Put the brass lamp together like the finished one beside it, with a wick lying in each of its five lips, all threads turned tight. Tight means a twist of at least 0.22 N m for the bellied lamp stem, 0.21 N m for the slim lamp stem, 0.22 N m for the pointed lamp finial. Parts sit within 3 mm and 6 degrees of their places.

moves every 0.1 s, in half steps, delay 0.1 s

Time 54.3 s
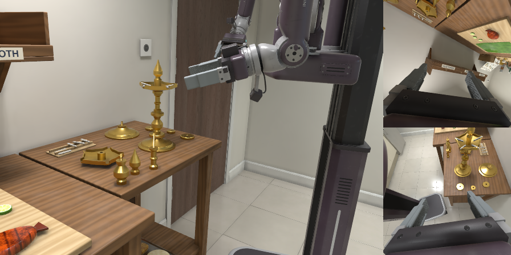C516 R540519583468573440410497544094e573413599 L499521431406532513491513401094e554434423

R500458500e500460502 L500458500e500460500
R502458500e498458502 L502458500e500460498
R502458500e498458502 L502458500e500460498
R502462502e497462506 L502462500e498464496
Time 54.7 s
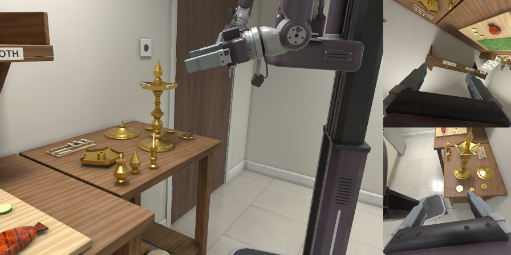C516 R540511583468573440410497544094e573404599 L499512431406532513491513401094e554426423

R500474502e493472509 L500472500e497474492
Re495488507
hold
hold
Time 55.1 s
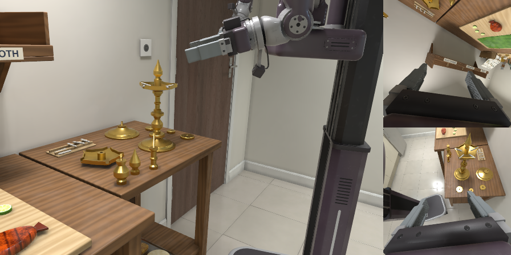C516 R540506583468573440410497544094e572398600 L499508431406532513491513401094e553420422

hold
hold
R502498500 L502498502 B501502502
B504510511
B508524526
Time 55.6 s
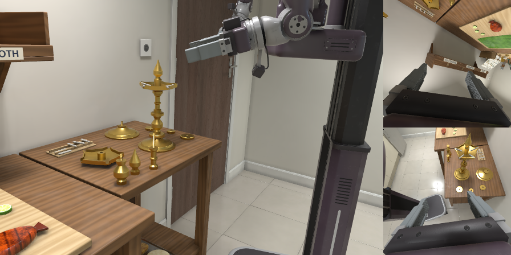C516 R540506583468573440410497544094e572398600 L499508430406532513491513401094e553420421

B512539542
B516549554
B518555559
B517554558
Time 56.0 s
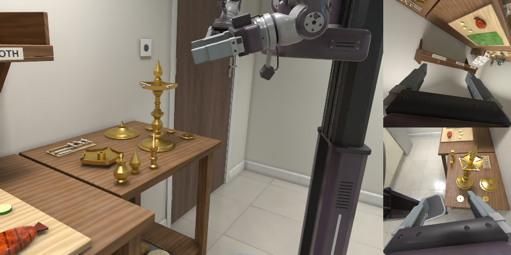C516 R526506564475573436406497534094e554398583 L501507408405532502502512401094e555421404

B515548551
B511536541
B507522525
B504509512
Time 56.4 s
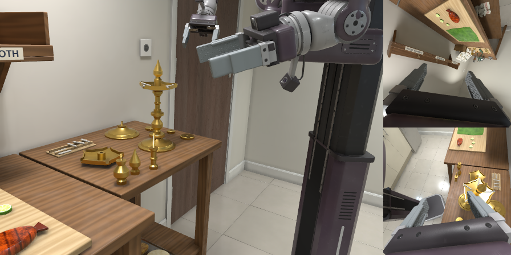C516 R507506531485573434402498520094e534398558 L505508374406532488517513402094e561420381

B510507513
B523513527
B536522544
B544529555
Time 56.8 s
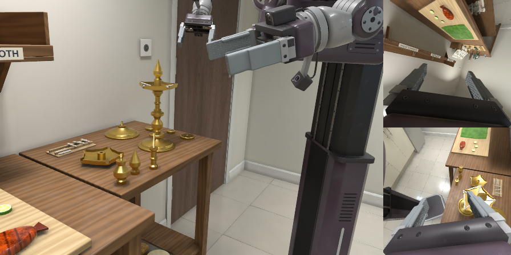C516 R504506528487573432401497516094e524398551 L509507371406531484520512403094e562420375

B548533561
B548533560
B543529554
B534522543
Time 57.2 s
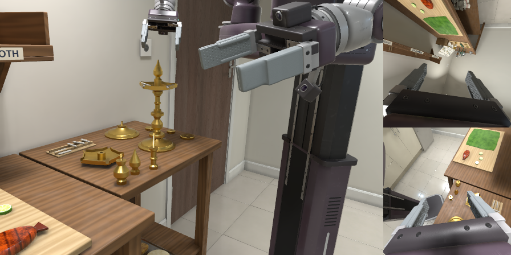C516 R474507495500573432400498497094e495398526 L507508341411532468538513408094e561420360

B522514529
hold
hold
hold
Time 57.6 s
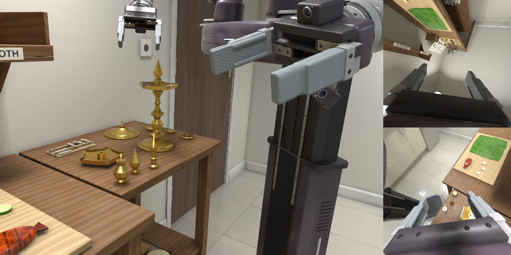C516 R463506479506573432401498488094e481398511 L511508329414532460546513412094e563420352

hold
hold
hold
hold
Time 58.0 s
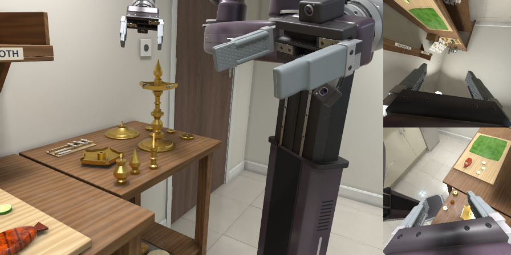C516 R464506481506573432401497489094e481398512 L512507330414532460546513412094e562420352

hold
hold
hold
hold
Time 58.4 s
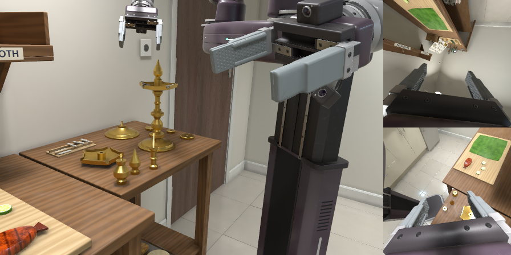C516 R464506480506573432401497489094e481398511 L511508330414532460546513412094e562420352

E491502
E469506
E437513
E403520
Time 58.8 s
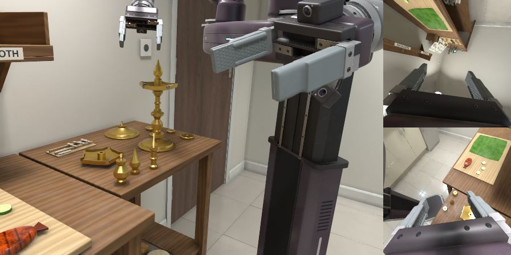C516 R464506480506573432401497489094e481398512 L511508330414532460546513412094e562420352

E376526
E358530
E353531
E360529
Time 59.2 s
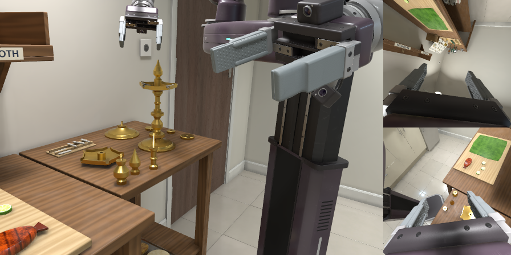C516 R464506480506573432401497489094e481398512 L511508330414532460546513412094e562420352

E380525
E410519
hold
hold
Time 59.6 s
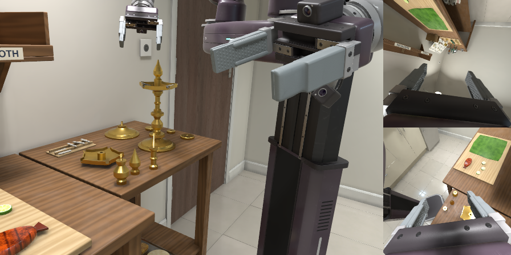C516 R464506480506573432401497489094e481398512 L511508330414532460546513412094e562420352

hold
hold
hold
hold
hold
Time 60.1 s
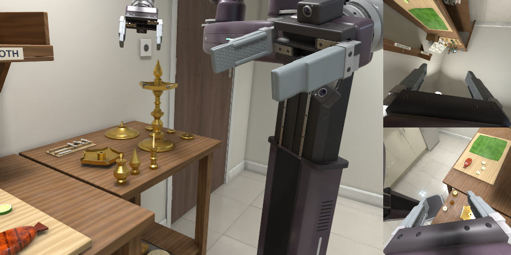C516 R464506480506573432401497489094e481398512 L511508330414532460546513412094e562420352

R503496530505510494500
R505494562512522486500
R508500592520536480500
R511510613525544473500
R514516620527550472500
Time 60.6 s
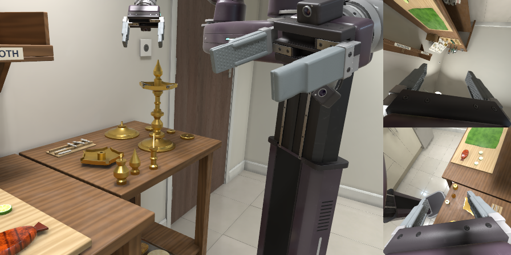C516 R465506488504576436400504499094e485396515 L511508330414532460546513412094e562420352

R517518621528552474486
R525520619527554477500
R536518616527556479500
R548518612527558482500
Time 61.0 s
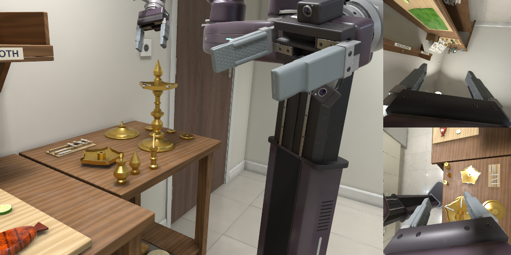C516 R469509515498588452411520541080e492395524 L511508330414532460546513412094e562420352

R559518606525558483500
R570520598523558487500
R576524590523560490500
R575542579521562491500
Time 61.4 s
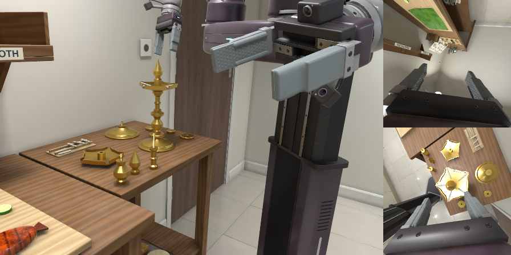C516 R481513537491595469438519576080e501395531 L511508330414532460546513412094e562420352

R565562569521562494500
R551580557520560497500
R541590544519556498500
R531594531516554501500
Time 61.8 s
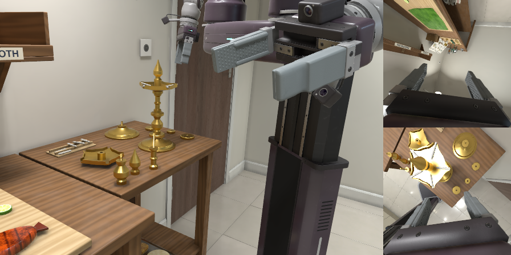C516 R494525551484598487477509597080e508401541 L511507330414532460546513412094e562420352

R524592522514552502500
R518592517514552505500
R512600516514556509500
R509604516514558515500
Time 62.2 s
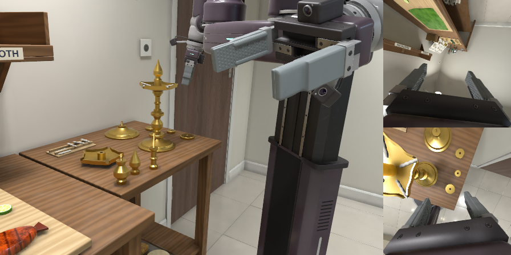C516 R499545556481598503514500599080e513420540 L511507330414532460546513412094e562420352

R504602512512556516500e511604504
R504596512512552516500
R505604514512556516500
R504608512513556520500
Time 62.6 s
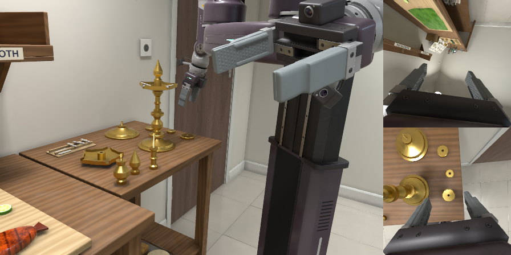C516 R499566558474595519551497586080e515443538 L511508330414532460546513412094e562420352

R503594508511544517500
R504572502507528512500
R502540499504514505500e493550540
hold
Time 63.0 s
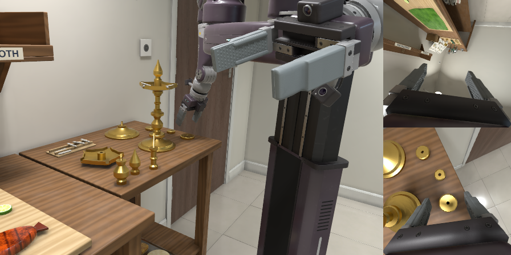C516 R500586560472590533575500566080e516464542 L511507330414532460546513412094e562420352

hold
hold
hold
hold
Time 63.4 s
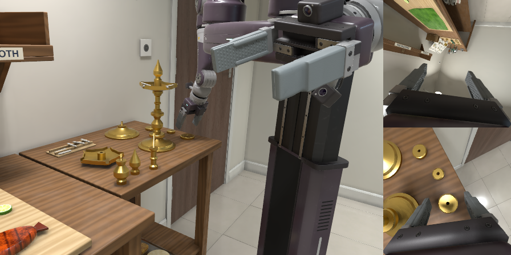C516 R500588560472590534577500564080e515466547 L511507330414532460546513412094e562420352

hold
R500516497498500501496
R500534493
R500544493501500502500
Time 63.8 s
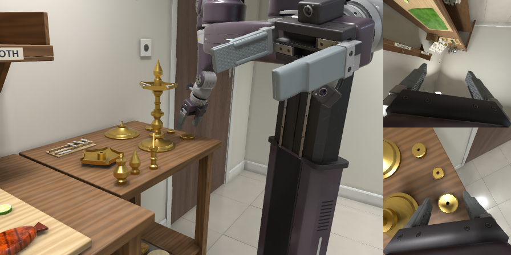C516 R500589559472590534577500564076e515468547 L511507330414532460546513412094e562420352

R500542493
R499532496
R499522498
R500512500
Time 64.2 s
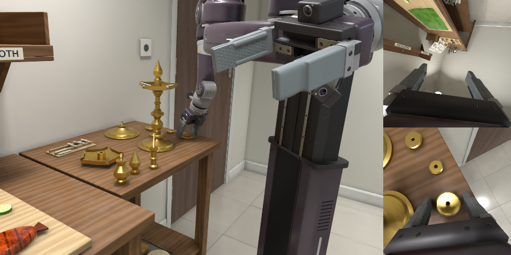C516 R500597558471589534577501564076e515477547 L511507330414532460546513412094e562420352

hold
hold
hold
R500502500499500498460
R500502500500500500460
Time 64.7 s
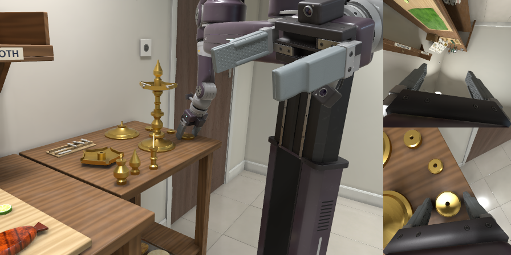C516 R500599558471589534577500564076e515478546 L511508330414532460546513412094e562420352

R500500500500500500460
R499502498500500500490
R499502498500500500490
R499502498500500500490
hold
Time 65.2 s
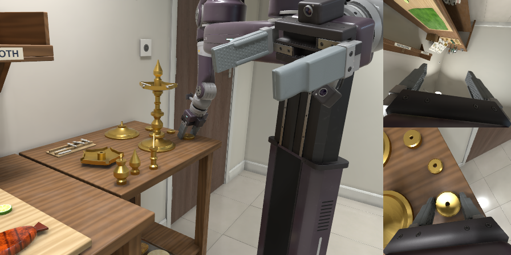C516 R500599558471589534577500564060e515478546 L511507330414532460546513412094e562420352

hold
R491476504499496498500
R477452513499490498500
R451442532498474497500
R428448545495458494500
R412458552495450494500
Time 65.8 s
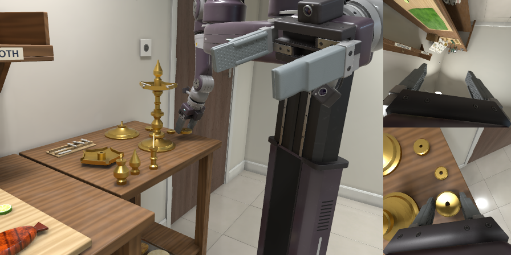C516 R497593560470590532573500568060e512470548 L511507330414532460546513412094e562420352

R403466551498448497500
R398470538499446498500
R393472521498446501500
R390472498500448503500
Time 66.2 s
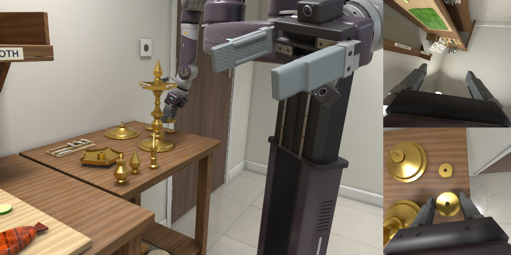C516 R477585571465592516541500591060e500462553 L511507330414532460546513412094e562420352

R392472477499448506500
R394472463500448507500
R399476457502450509500
R418490462500460507500
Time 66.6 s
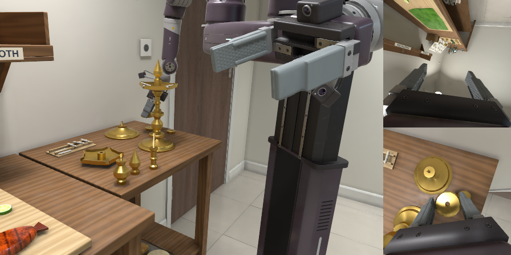C516 R457580569460592503509501600060e486459554 L511507330414532460546513412094e562420352

R441502472499472506500
R469502486499486506500
R491498494
hold
